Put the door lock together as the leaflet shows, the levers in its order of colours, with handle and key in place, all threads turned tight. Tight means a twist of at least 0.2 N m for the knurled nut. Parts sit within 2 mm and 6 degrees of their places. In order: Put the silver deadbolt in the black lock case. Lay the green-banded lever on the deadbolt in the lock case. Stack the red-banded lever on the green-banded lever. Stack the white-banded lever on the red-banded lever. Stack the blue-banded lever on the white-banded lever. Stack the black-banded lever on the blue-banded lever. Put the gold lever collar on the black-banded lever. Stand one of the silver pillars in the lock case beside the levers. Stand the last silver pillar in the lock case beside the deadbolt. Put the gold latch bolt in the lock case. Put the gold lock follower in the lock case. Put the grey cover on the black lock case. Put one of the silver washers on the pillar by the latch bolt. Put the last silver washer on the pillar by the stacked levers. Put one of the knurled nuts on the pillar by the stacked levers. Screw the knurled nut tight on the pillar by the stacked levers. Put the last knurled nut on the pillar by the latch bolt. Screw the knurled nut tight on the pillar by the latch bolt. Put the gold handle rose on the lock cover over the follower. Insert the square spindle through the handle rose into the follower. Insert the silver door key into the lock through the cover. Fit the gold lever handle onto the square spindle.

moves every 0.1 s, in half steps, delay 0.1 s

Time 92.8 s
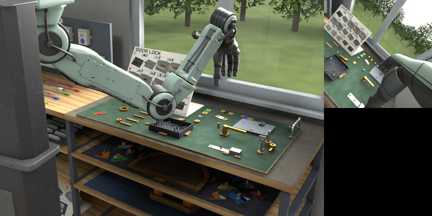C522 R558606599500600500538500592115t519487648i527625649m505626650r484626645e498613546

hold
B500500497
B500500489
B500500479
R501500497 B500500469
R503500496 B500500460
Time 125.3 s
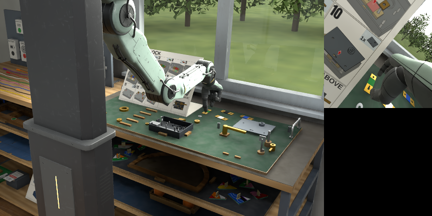C522 R561673693500600500553500585028t520524647i521587644m508554576r487552568e500618593

R498500501
R494508505
R487518509
R488522506
R495522503
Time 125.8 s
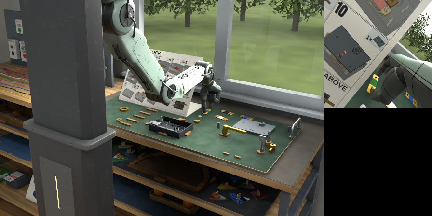C522 R559675694500600500553500585029t520523647i521588644m508554576r487552568e500618594

R500514500
Ri500500501
hold
hold
R499492498t500501501i500499500
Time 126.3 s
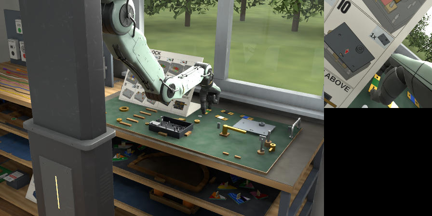C522 R559677694500600500553500585030t520523647i521588644m508554576r487552568e500617594

R499476498t500502500i500498499
R500478500t500502500
R500490500t500502500
hold
hold
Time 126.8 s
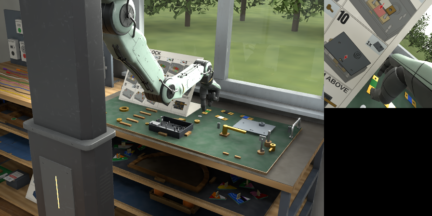C522 R558673694500600500553500585026t520525647i521586644m508554576r487552568e500618594

R509500495t500499500i500501500
R515500490
R511500492
hold
Rt500499500
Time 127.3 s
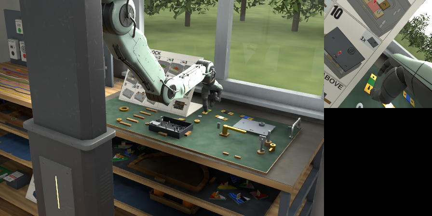C522 R561673693500600500553500585028t520524647i521587644m508554576r487552568e500618593

hold
hold
R493508504
R487518509
R489522508i500501501
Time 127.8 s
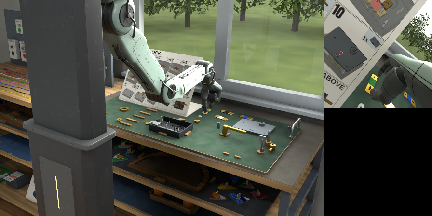C522 R560675693500600500553500585028t520524647i521587644m508554576r487552568e500618593

R495520503
R499514498
R499512498t501501500i500499499
Rt501502500i500498499
hold
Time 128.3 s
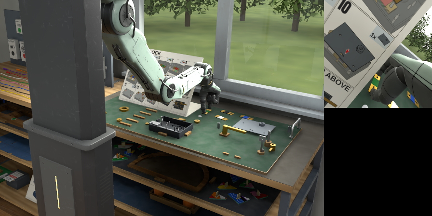C522 R559677694500600500553500585028t519524647i521588644m508554576r487552568e500617594

R499508498t501501500
R499492498
R500476500i500501500
R500478500
R500490500t500499500
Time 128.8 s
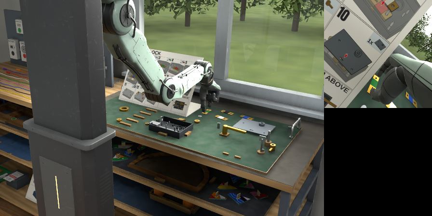C522 R559674694500600500553500585027t520524647i521587644m508554576r487552568e500618594

hold
hold
R509500495
R515500490
R511500492
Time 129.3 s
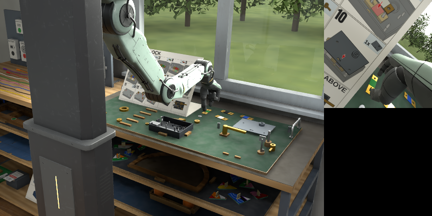C522 R560673693500600500553500585028t520524647i521588644m508554576r487552568e500618594

hold
hold
hold
R491508505
R486518507500502500500
